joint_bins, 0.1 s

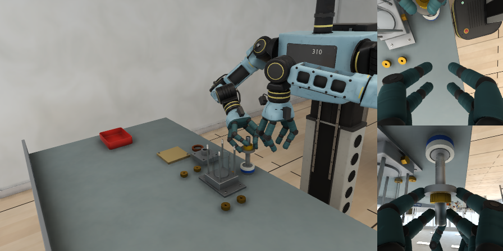R joints 26 42 -46 124 -114 56 71, 409 4 108, 21 76 -61, -96 27 0, 42, tips 19 -28 131, 19 30 131, -19 15 128, -19 -16 128. L joints 79 41 -76 115 -94 100 -123, 413 120 157, 0 0 -100, -96 27 0, 23, tips 18 19 131, 19 -19 131, -19 -19 131, -19 19 131. Torso joints 716. Base. Camera 1025 622 530, -49 -79 -37, -83 55 -6

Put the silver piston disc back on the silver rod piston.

125 127 126 124 127 124 123 62 128 126 128 128 131 129 128 131 129 128 125 129 128 128 128 128 128 128 128 53 128 128 128 128 128 128 128 128 128 128 128 128 128 128 128 128
